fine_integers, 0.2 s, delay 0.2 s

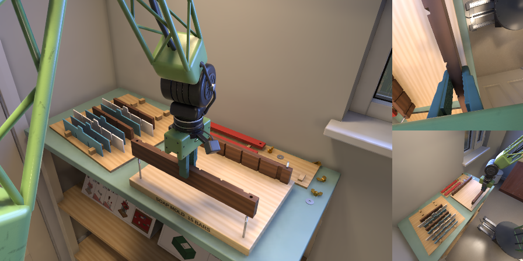R 654 -73 138, 0 0 -100, -95 32 0, 17. Base. Camera 121 -242 632, 80 23 -55, 29 -96 3
65378,-7253,13823,18248,-25519,-14,1741,0,0,0

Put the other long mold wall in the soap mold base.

65361,-7136,13459,18286,-25477,-7,0,-14,21,-1
